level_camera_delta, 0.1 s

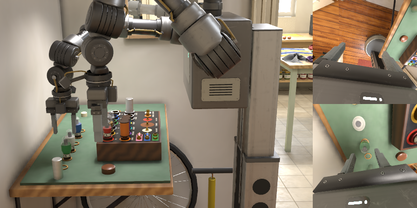R -343 516 1414, 0 100 0, 100 0 1, 57. L -151 371 1021, 0 100 0, -1 0 100, 110. Base. Camera 644, 0 29 96, 100 2 0

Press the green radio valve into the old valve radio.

R500506501 L500500500 B500500500
